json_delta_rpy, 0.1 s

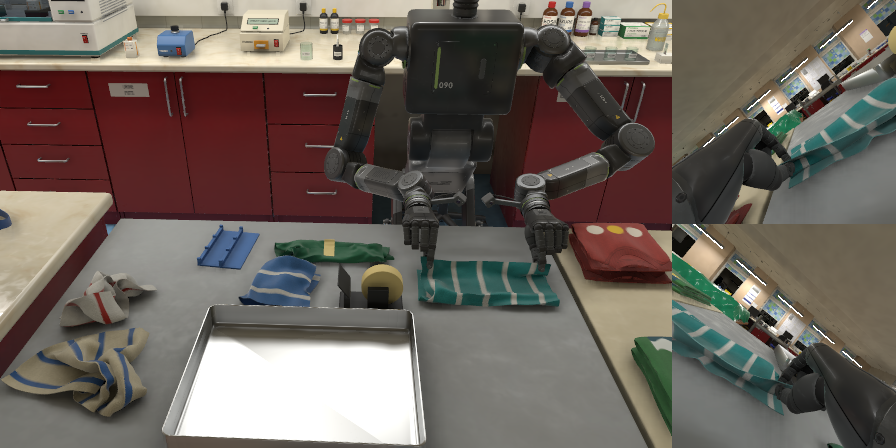R 564 -113 830, 69 0 -73, 73 0 69, 0, tips 15 42 123, 17 55 124, 6 45 63, -10 43 56, -22 42 51. L 568 123 831, 70 0 -72, -72 0 -70, 0, tips 17 -40 124, 17 -54 124, 7 -45 63, -10 -43 56, -22 -42 51. Base. Camera 1579 -262 1520, -86 -4 -51, -5 100 0

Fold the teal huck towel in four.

{"right": {"position": {"x": -0.4, "y": -0.4, "z": -2.0}}, "left": {"position": {"x": 0.1, "y": -0.1, "z": -1.8}}}
